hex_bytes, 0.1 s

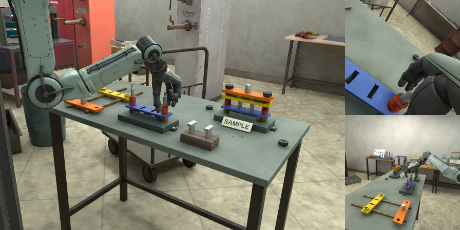R -14 412 1173, 2 100 1, 55 -1 83, 62, tips 19 16 149, 31 97 150, 8 97 150, -13 48 80. Base. Camera 507, 1 36 93, 100 -4 0

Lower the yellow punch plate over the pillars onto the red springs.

7FF80276A800800800767800800800800800800800800800800800800800800800
